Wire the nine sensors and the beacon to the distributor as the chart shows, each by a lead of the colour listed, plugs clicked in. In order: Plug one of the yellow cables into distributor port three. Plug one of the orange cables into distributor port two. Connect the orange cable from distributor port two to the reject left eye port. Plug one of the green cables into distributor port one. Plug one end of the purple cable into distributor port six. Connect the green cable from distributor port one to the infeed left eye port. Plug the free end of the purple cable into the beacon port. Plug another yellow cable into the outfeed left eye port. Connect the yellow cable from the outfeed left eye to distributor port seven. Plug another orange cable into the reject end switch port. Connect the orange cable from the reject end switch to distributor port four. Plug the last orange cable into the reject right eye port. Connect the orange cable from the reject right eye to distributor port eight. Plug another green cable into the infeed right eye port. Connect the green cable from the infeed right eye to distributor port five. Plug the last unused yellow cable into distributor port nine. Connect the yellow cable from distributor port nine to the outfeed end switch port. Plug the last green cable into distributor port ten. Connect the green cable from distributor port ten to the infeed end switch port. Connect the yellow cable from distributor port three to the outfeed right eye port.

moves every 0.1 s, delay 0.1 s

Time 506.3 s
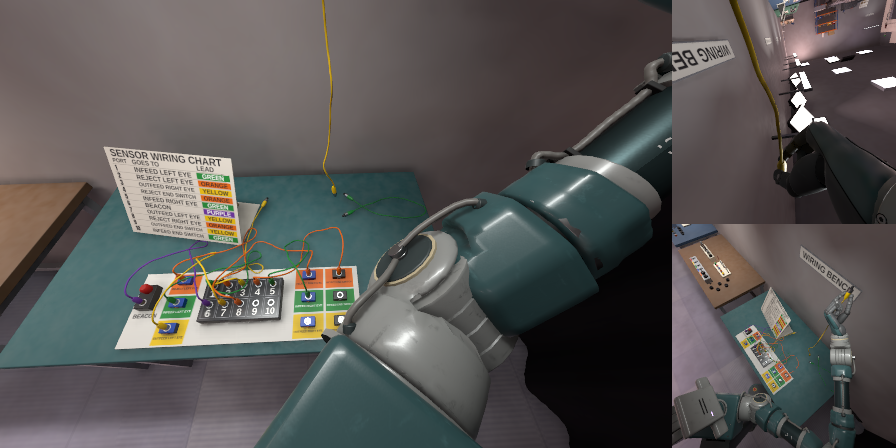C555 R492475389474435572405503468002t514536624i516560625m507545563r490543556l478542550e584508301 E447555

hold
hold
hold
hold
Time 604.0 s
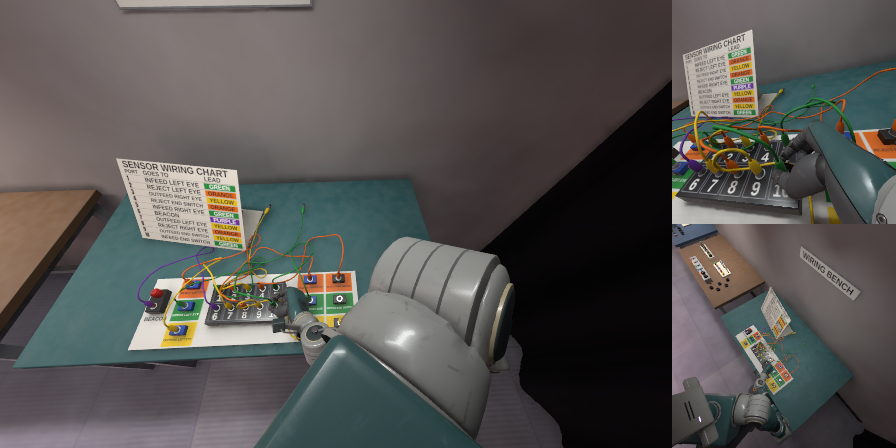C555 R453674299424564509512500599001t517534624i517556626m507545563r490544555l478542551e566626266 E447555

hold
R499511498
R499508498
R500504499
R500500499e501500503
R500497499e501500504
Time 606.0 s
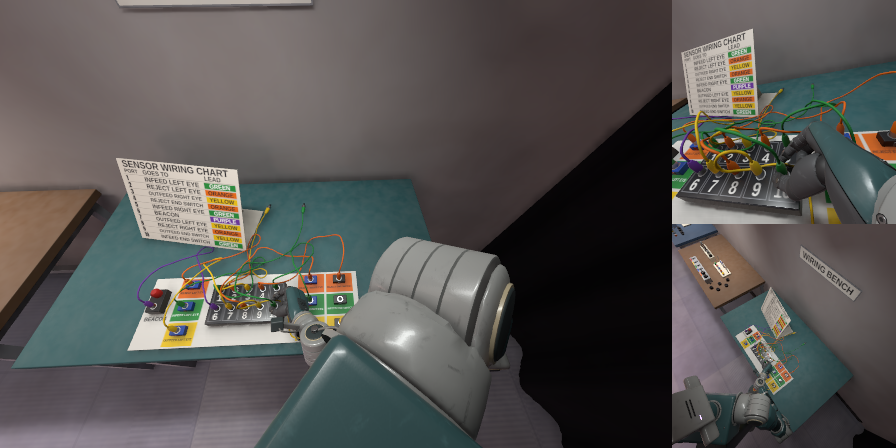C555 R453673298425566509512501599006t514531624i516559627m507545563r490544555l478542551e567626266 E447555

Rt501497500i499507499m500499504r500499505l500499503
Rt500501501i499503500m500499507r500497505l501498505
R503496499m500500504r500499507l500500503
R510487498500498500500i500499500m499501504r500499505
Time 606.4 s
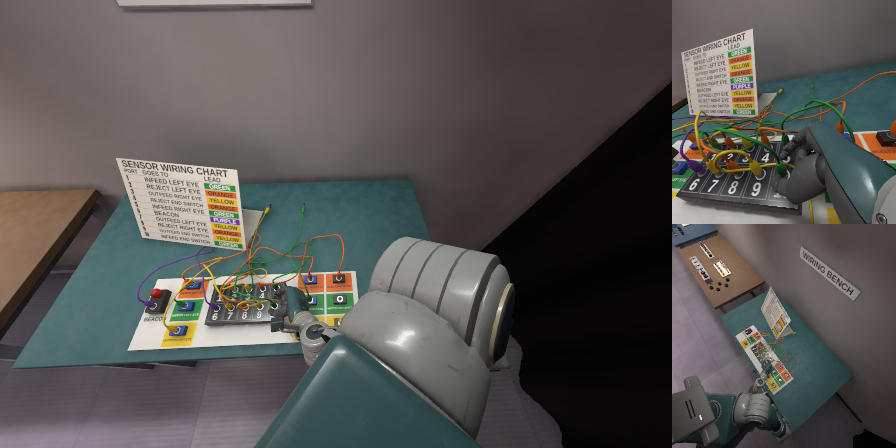C555 R454673298425566509512501599013t515527624i515567625m507544568r490541560l478540555e567626266 E447555

R514480497500495501500t501501500m500500502l500500502
R513478497499492501500m500500502r500500502
R510479498498490502500m500500502e521480528
R506481499498489502500l501500501e519480532
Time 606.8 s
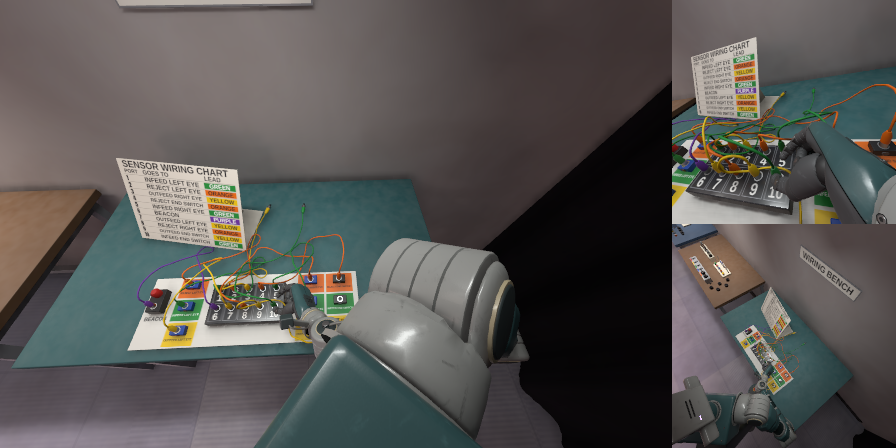C555 R459665297424565503505501600011t515529625i515566626m507544572r490540565l478540558e575621270 E447555

R504484499498488502500m500500502e515480532
R502485499498488502500e512479533
R502486499499488502500l500499501e510478533
R501487500499488501500
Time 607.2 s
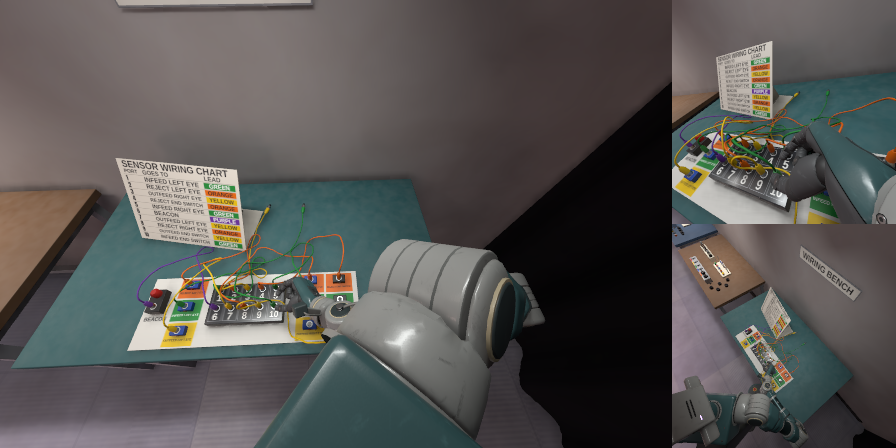C555 R461657296423562488488505599011t515529625i515566625m507544574r490540566l479540559e581612284 E447555

R500489500498488501500
R499489500498488501500
R499489500498488501500
R499490501498488501500
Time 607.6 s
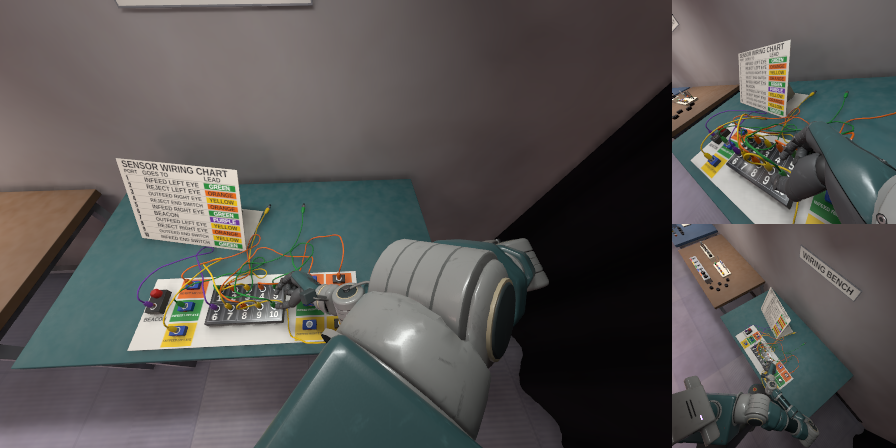C555 R462652296425561472470507595011t515529625i515566625m507544574r490540566l478539560e584603297 E447555

R499491502499488501500
R499491502499488500500
R499491503499488499500
R500491504499488498500
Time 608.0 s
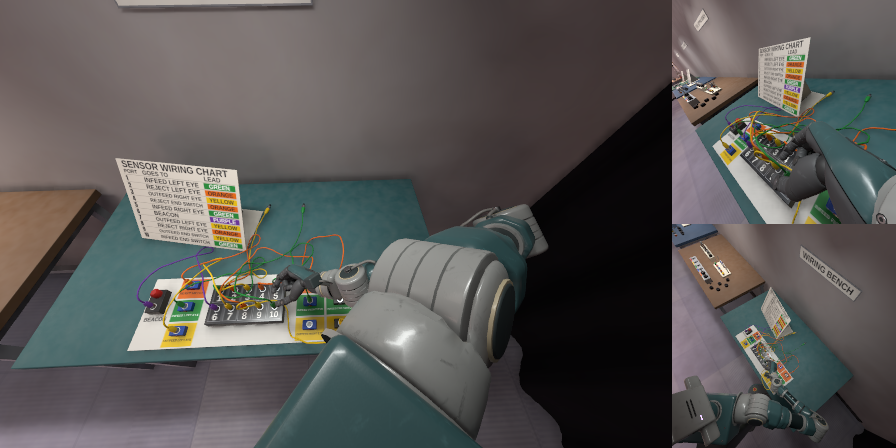C555 R462648296431559458453508588011t515529625i515566625m507544574r490540566l478539560e583593310 E447555

R500491505500488497500
R499492506500488497500
R499493507501488497500
R500493508501488495500
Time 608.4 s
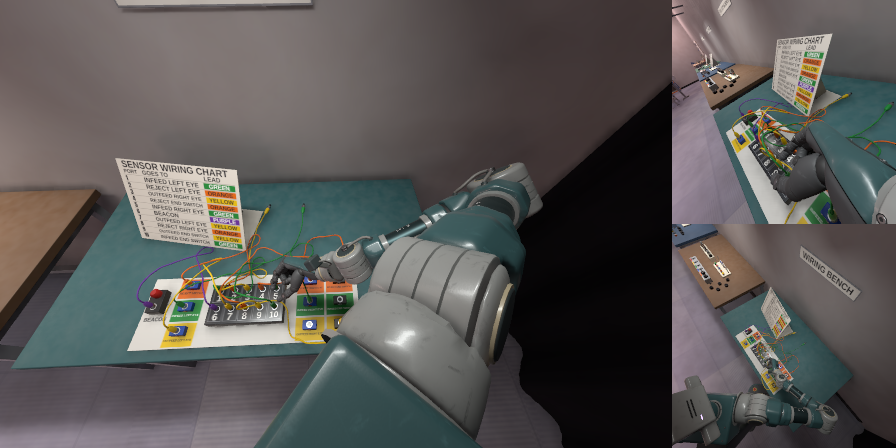C555 R463644298442561446438511578011t515529625i515566625m507544574r490540566l478539560e578580324 E447555

R501492510502489494500
R501493512504490494500
R502494513505491494500
R502493515505492494500
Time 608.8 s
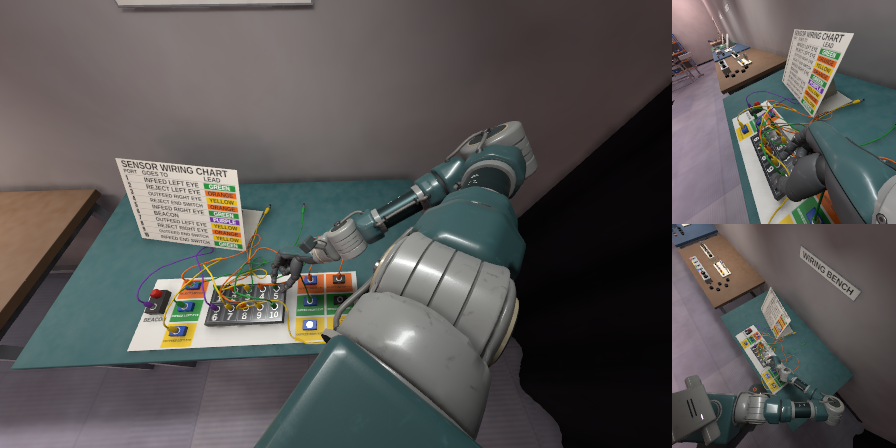C555 R464642302457567439427514567011t515529625i515566625m507544574r490540566l478539560e572566333 E447555

R502493517506494493500
R503492519507494493500
R504491520508495494500
R504489520509497495500
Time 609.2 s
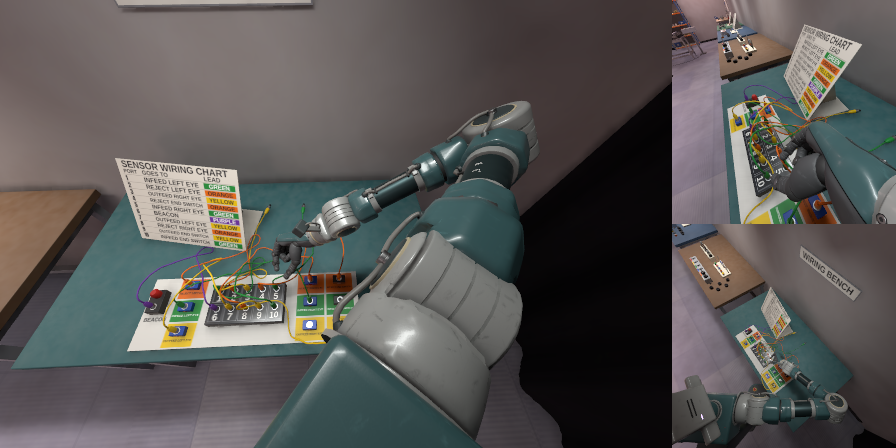C555 R465639311470576442422516561011t515529625i515566625m507544574r490540566l478539560e570560335 E447555

R503488520509499495500
R502487520509500497500
R503487520509501498500
R503487520509502499500
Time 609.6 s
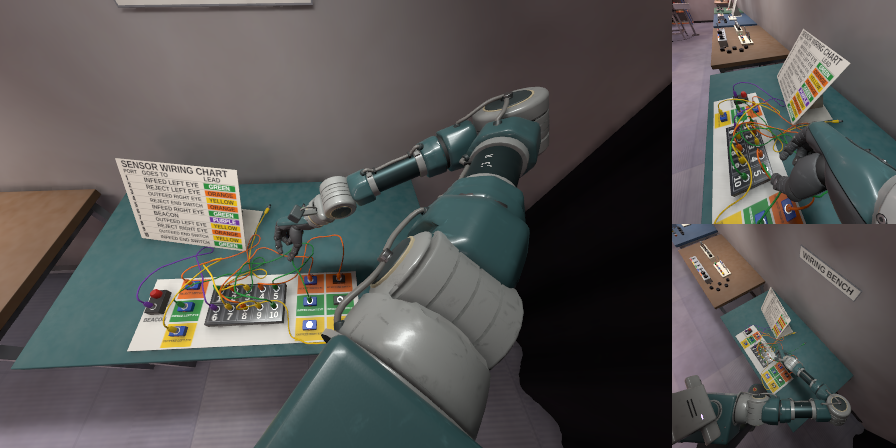C555 R467634321477585452422513561011t515529625i515566625m507544574r490540566l478539560e571554334 E447555

R502487520509502499500
R502486520509503500500
R502486521509503500500
R501486520509503500500
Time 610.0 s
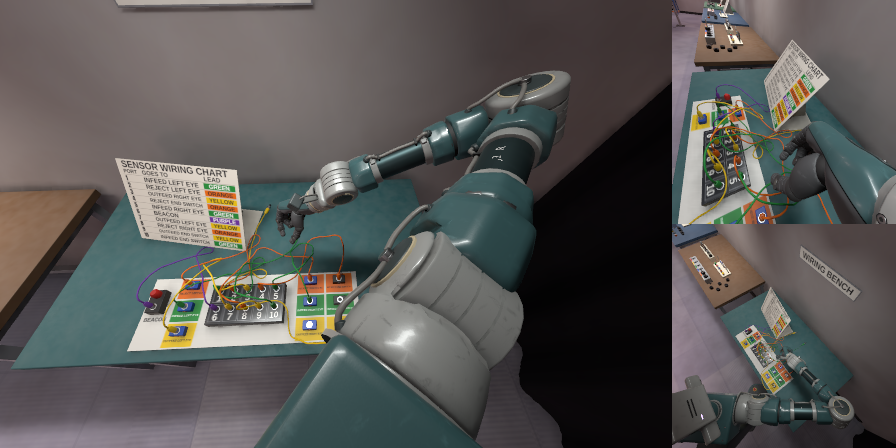C555 R468629331477591465424506565011t515529625i515566625m507544574r490540566l478539560e573548333 E447555

R501488516508502501500
R501494507505501501500
hold
hold
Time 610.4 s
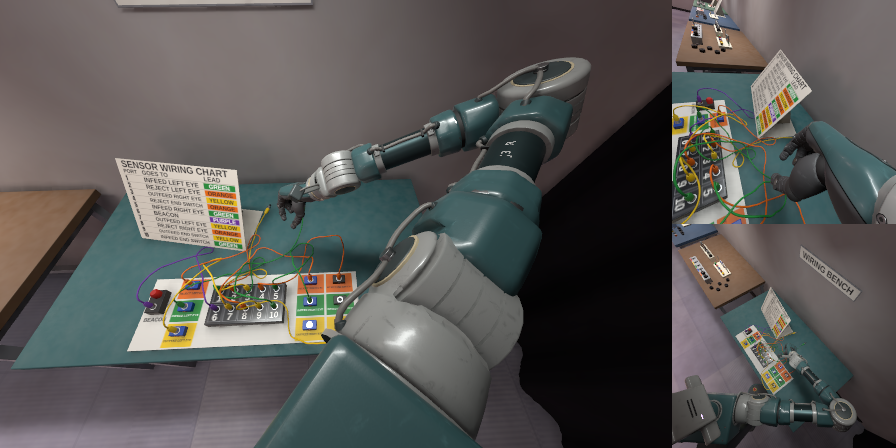C555 R469624339475594475426498567011t515529625i515566625m507544574r490540566l478539560e573544332 E447555

hold
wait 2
R501499497
hold
hold
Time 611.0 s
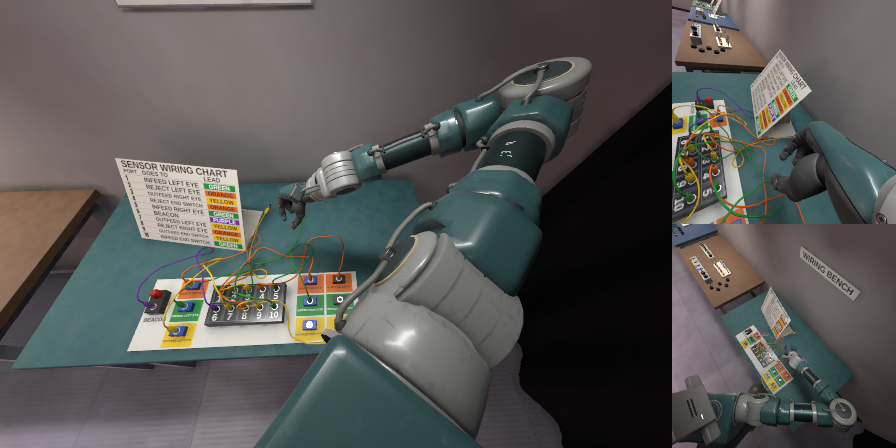C555 R469624339475594475426498567011t515529625i515566625m507544574r490540566l478539560e574544332 E447555

hold
R500495508505501500500
R501490517510501501500
R502489520511499501500
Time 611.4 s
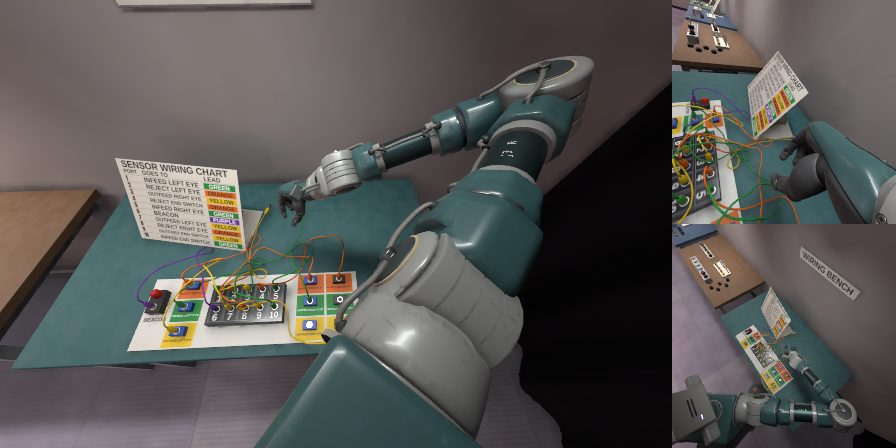C555 R469623342475595480426495568011t515529625i515566625m507544574r490540566l478539560e574544332 E447555

R502491519512498500500
R501494518512497500500
R500498516511496500500
R500502515511495499500
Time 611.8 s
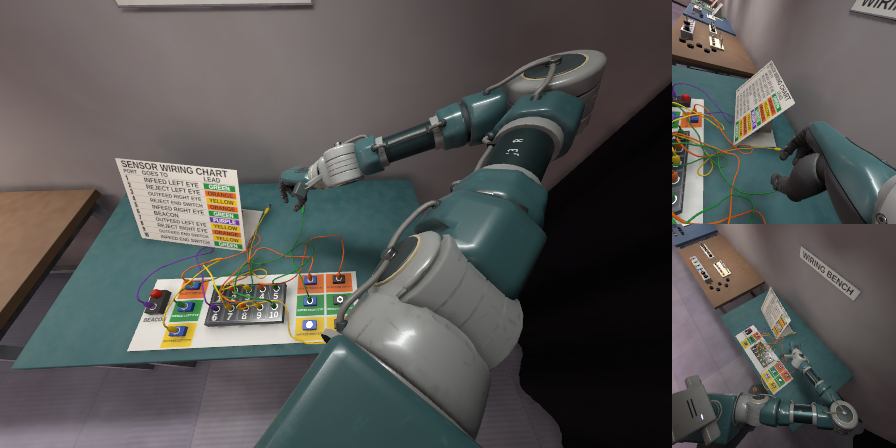C555 R470620351475597496424483563011t515529625i515566625m507544574r490540566l478539560e575542331 E447555

R499504513511495499500
R499506512511494498500
R499508511511494498500
R498510510510493498500
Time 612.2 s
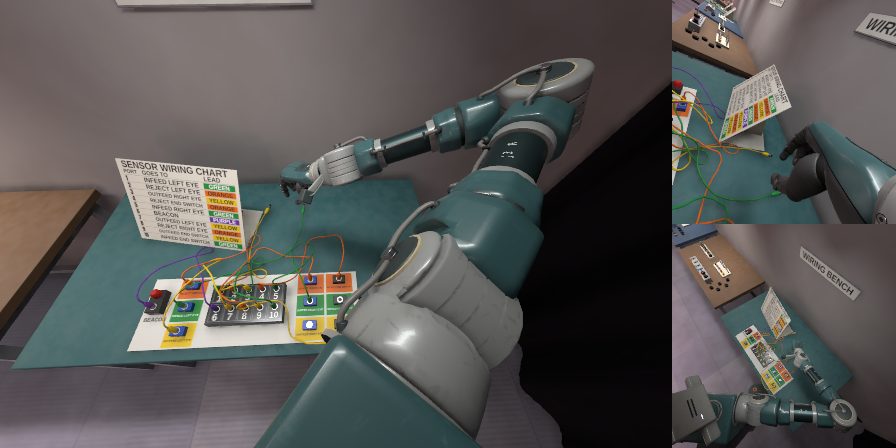C555 R469622358477597510418475552011t515529625i515566625m507544574r490540566l478539560e574544331 E447555

R498510510510493498500
R498511510510493498500
R498511510510493498500
R497512509510493498500
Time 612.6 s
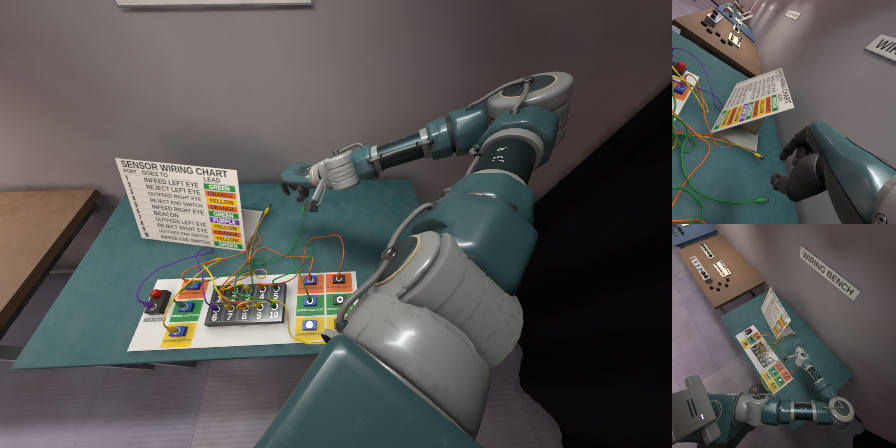C555 R469627364478595522413471539011t515529625i515566625m507544574r490540566l478539560e573549333 E447555

R497512510509493498500
R497512510509493498500
R498512509510493498500
R498512509510492498500
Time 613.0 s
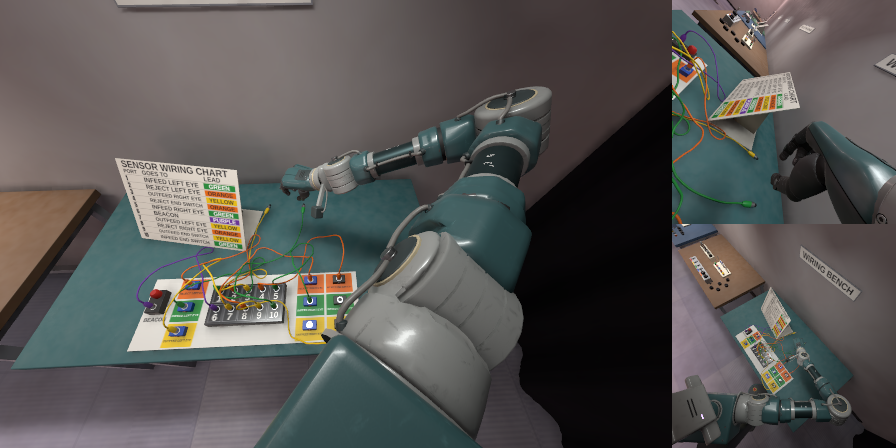C555 R468633369478592532408470525011t515529625i515566625m507544574r490540566l478539560e571554334 E447555

R497511510509492498500
R497511511509493497500
R498511511509493497500
R497512511510493497500
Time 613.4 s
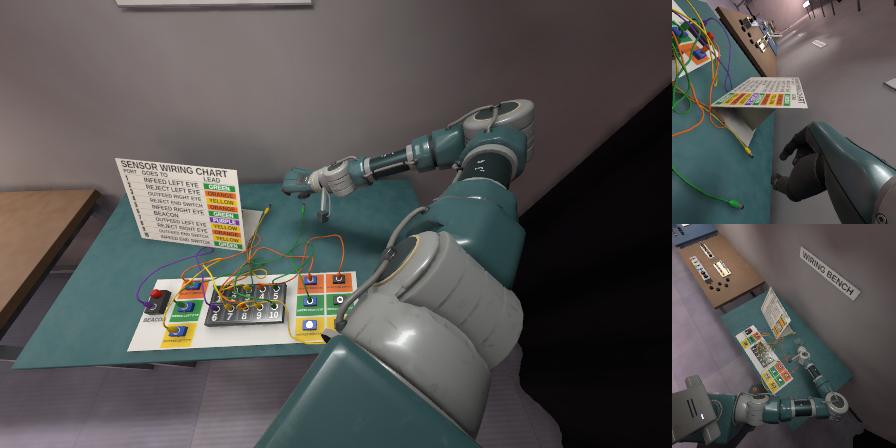C555 R467638375478588542405471510011t515529625i515566625m507544574r490540566l478539560e569560335 E447555

R497512512510493497500
R497513512510494496500
R498514513510495496500
R497515513510496495500
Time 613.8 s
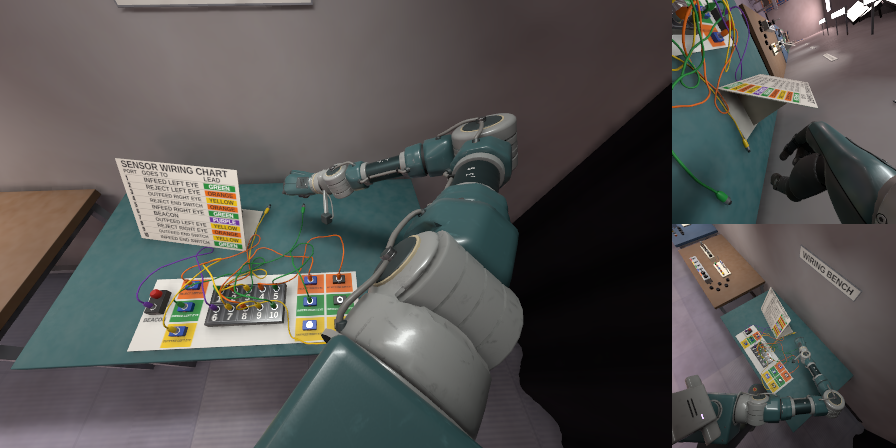C555 R466644381478582553403476496011t515529625i515566625m507544574r490540566l478539560e567566336 E447555

R498516514510498495500
R498517514511500494500
R499520513510502493500
R498521512509503494500
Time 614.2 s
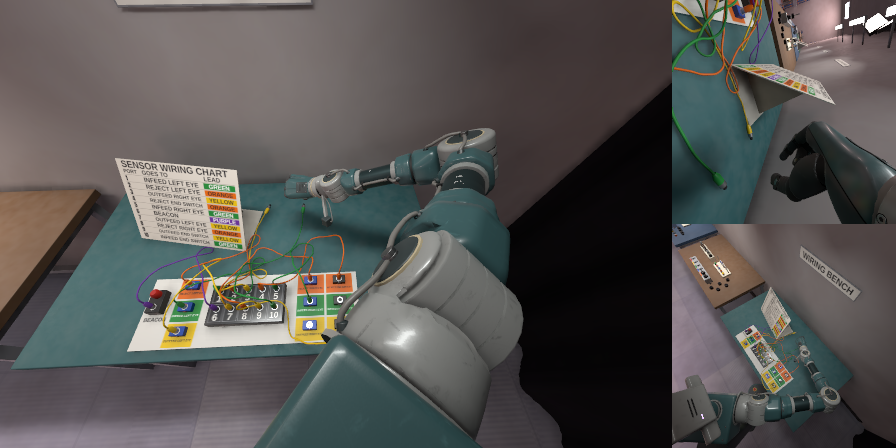C555 R465652388483575564401486491011t515529625i515566625m507544574r490540566l478539560e563573337 E447555

R499523511508504494500e486519501
R500525508507506494500e485519501
R499524506507506495500e485521499
R500526502505505496500
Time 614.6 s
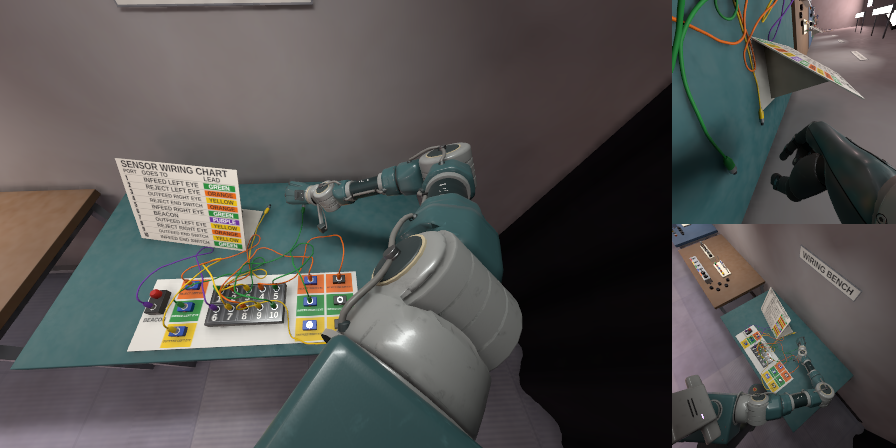C555 R465662393494568573400495497011t515529625i515566625m507544574r490540566l478539560e557581337 E447555

R501526501504505497500
R501524499504504497500
R500521498503502498500
R500512498
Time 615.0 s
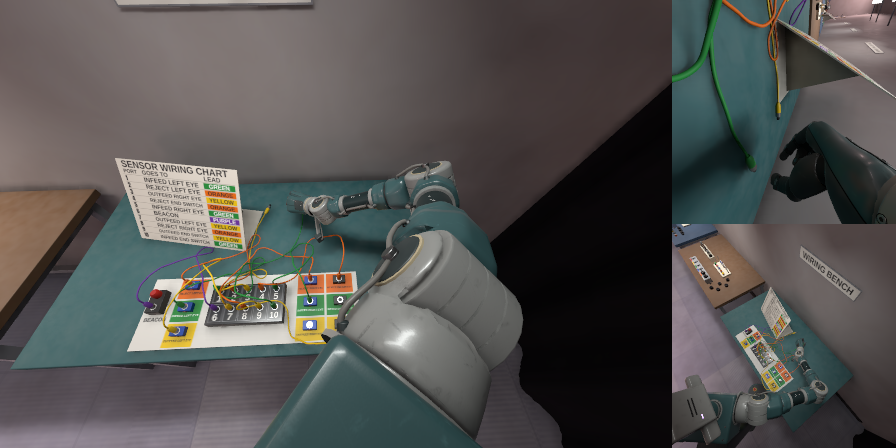C555 R466674394502564577400500502011t515529625i515566625m507544574r490540566l478539560e552591335 E447555

hold
hold
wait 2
R500499499
R500498500
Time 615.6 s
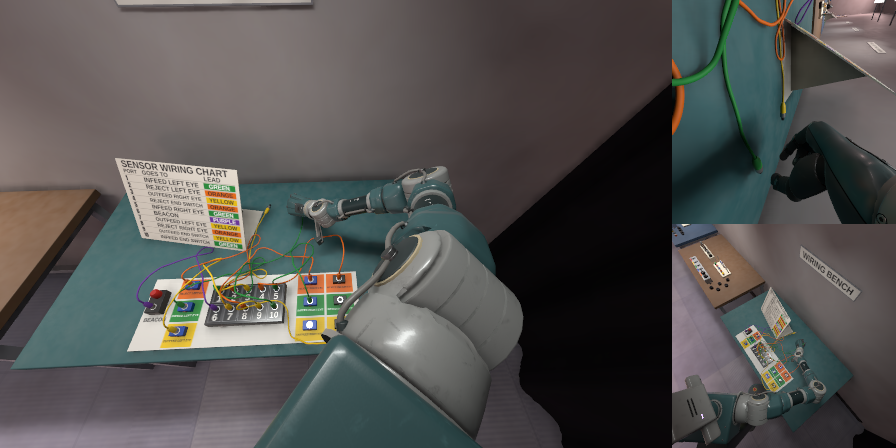C555 R466676394502563577400500503011t515529625i515566625m507544574r490540566l478539560e550593334 E447555

hold
hold
hold
R501512500501501504500t500495500i500504500
R502524501501501506500
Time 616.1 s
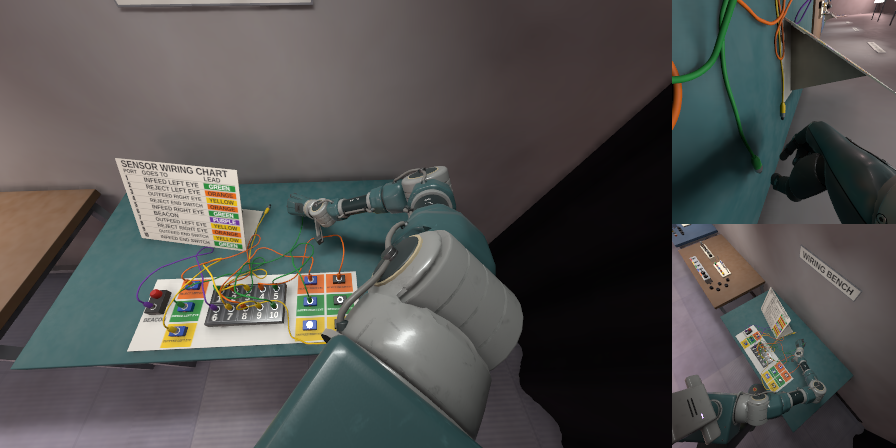C555 R466675395502563577400500503011t515529625i515566625m507544574r490540566l478539560e550593335 E447555

R503527500500500504500i500504500
R502520500
R501511498500500501500
hold
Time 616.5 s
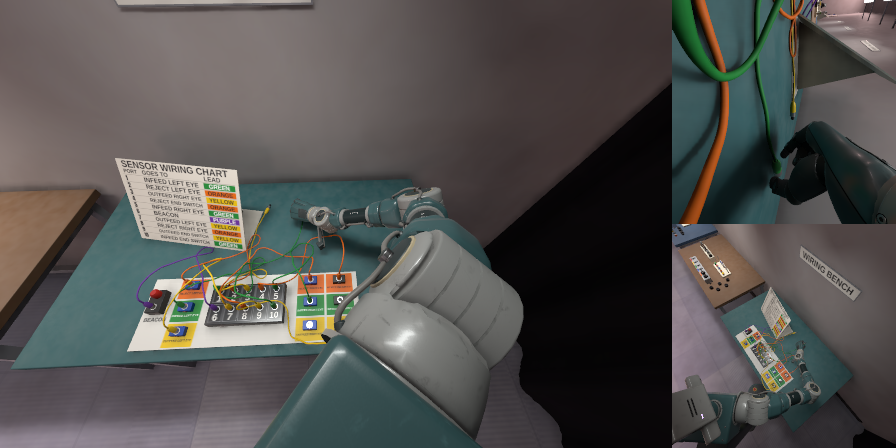C555 R466686396499563578400494503018t515524625i515570625m507544574r490540566l478539560e548604328 E447555

R500501498t502499500
hold
Rt503504500i500497500
Rt503505500i500495500
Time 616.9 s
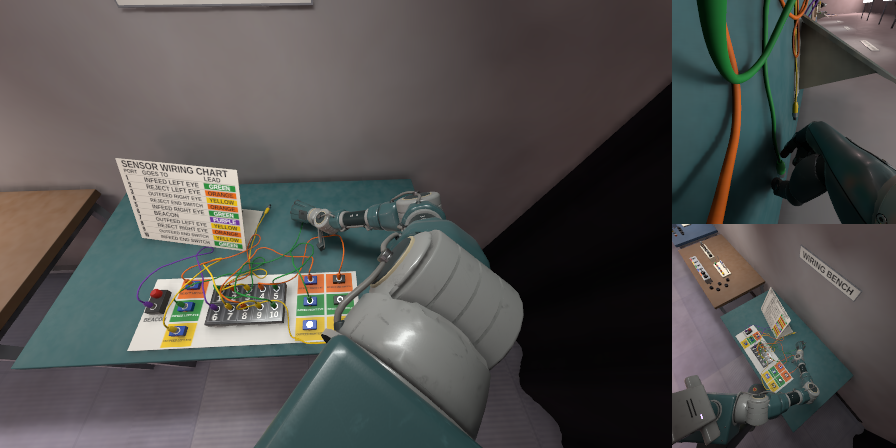C555 R466686396499563578400494503018t512524624i515570625m507544574r490540566l478539560e548605328 E447555

Ri500495500
Rt503505500i500495500
Rt503505500i500495500
Rt503505500i500494500
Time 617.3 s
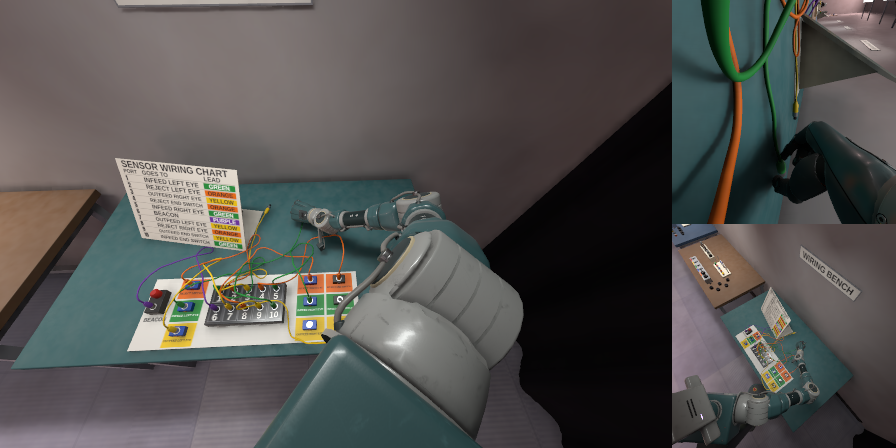C555 R466686396499563578400494503011t512528624i515565626m507544574r490540566l478539560e548605328 E447555

Rt503505500i500494500
Rt503505500i501494500
Rt503505500i501493500
Rt503503500
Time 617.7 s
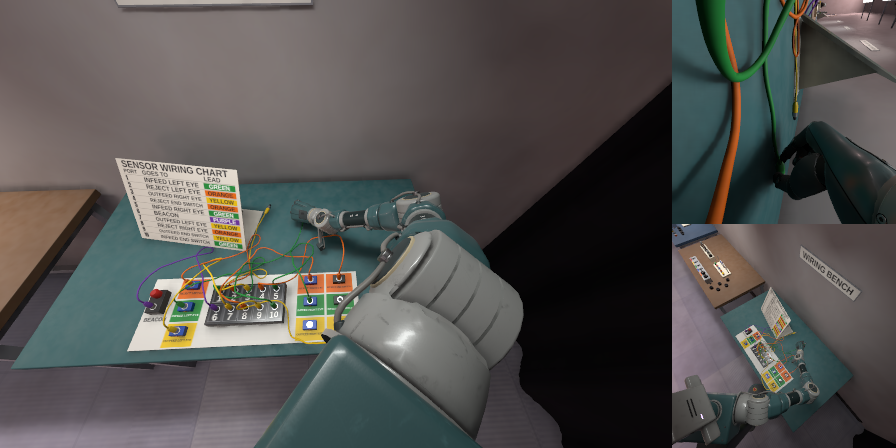C555 R466686396499563578400494503005t513532625i515560626m507544574r490540566l478539560e548605328 E447555

Rt502505498i501493497m500500499r500500499l500500499
Rt503511497i502488495m500500497r500500497l501501498
Rt504520493i504480491l501500497
R500498498t505527489i505473487m500500497r500500497l501501497
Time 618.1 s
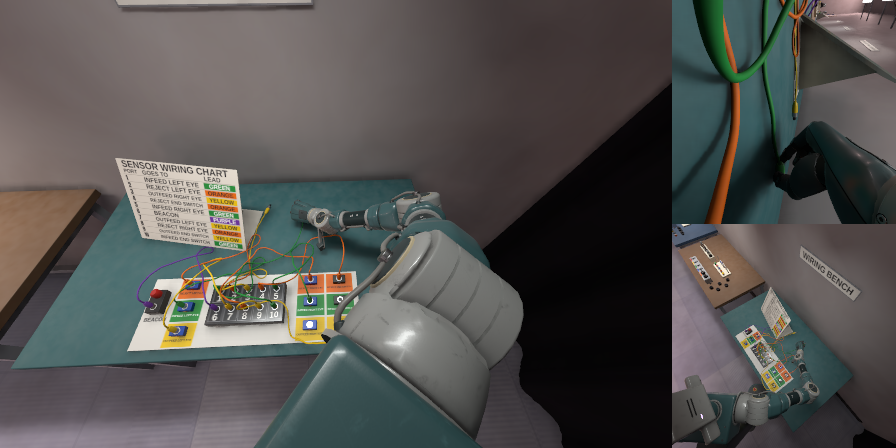C555 R466686396498563578400493503003t513533624i516558626m507544573r490540565l479539558e548605328 E447555

R499489498500499500500m500500497r500500497
R498479497499498500500i504473487m500500497r500500497l500500498e506481512
R499462498498498500500t504519493i503479491m500500497r500500497l500500498
R503450496497497500500t503511497i501487495m500500497r500500497l500500498
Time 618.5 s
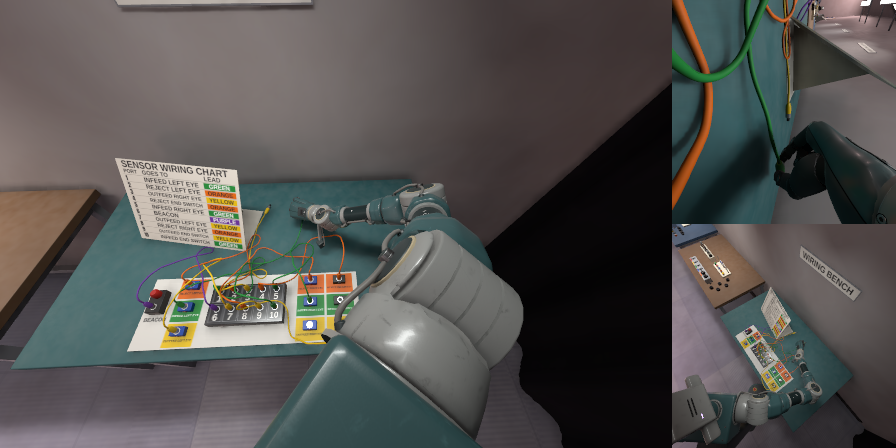C555 R466680395497564577400493502001t513534624i516557626m507544569r490540561l479540555e550601330 E447555

R510444493495497500500t504513496i503485495m500500497l500501498
R516442491494499500500t504516495i503483494m500500497r500501497l500501498
R519441490495504500500t503520493i503480492m500500497l500501498
R520442489497509500500t503522492i503478490m500500497l500501498
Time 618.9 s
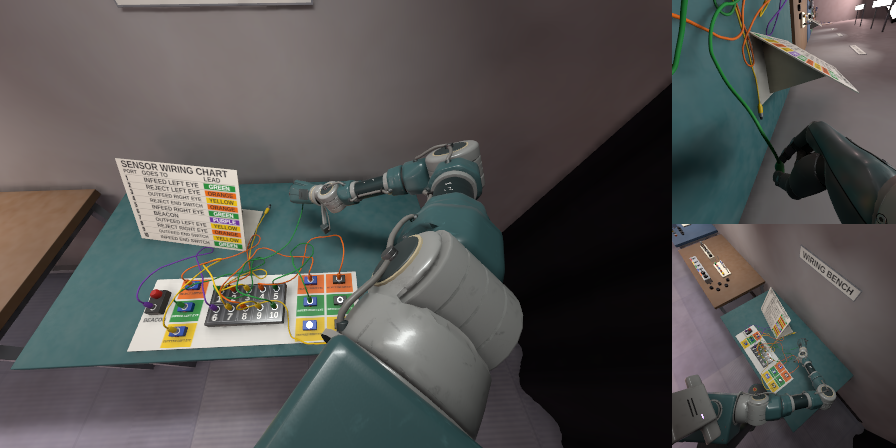C555 R471656393496569573400493500002t514533624i516557626m507544565r490540558l478541553e560579337 E447555

R521444488498513499500t504525491i505476489m500501498r499501499
R522445486498516499500t504527489i505473487
R524448482495517499500t505526489r500502499
R529453477491515500500t507526489
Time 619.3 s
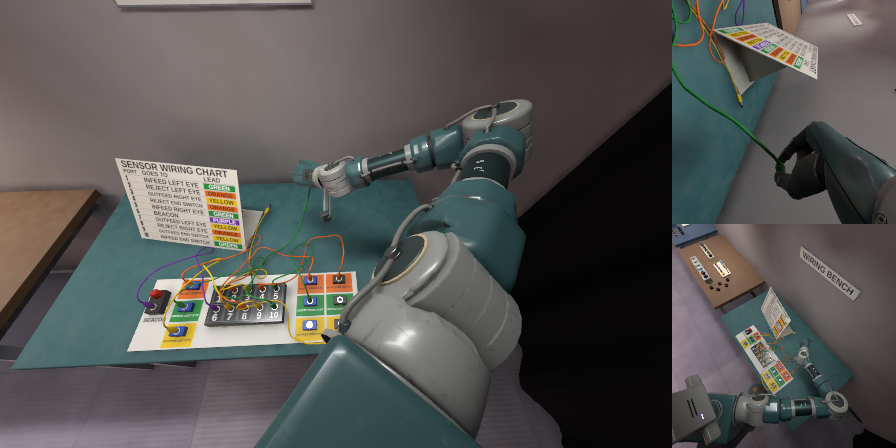C555 R480633387511572569402494521002t511534624i517557626m507545563r490541556l478542551e569560336 E447555

R535465470485512503500r500502499
R539479465479508506500e526447470
R539492464476505507500e521449468
R537501465474502509500
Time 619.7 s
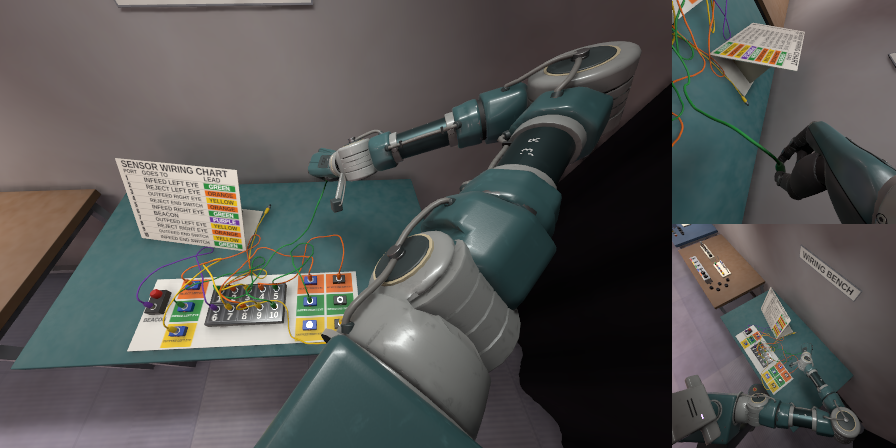C555 R496620373515587547407497537001t512534624i517557626m507545563r490543556l478542551e579539327 E447555

R534506467474500509500
R532506470475500510500
R531506471476501510500
R530506471477502510500t508526489
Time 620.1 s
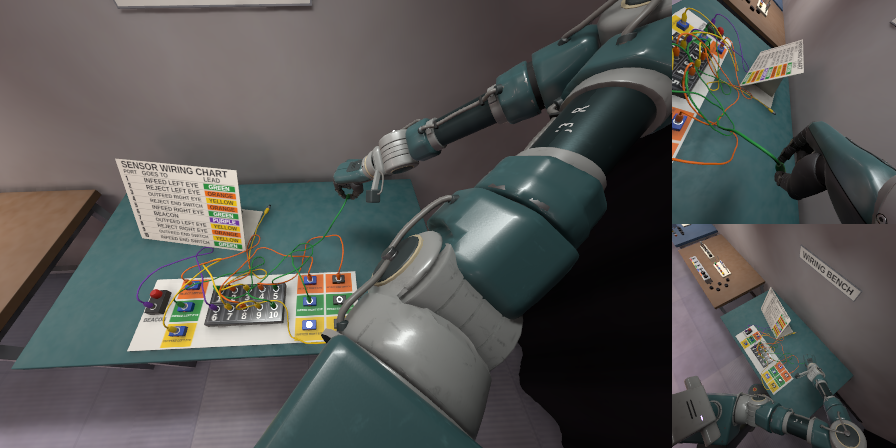C555 R510623358503599512408498539001t512534624i517557626m507545563r490543556l478542551e579517316 E447555

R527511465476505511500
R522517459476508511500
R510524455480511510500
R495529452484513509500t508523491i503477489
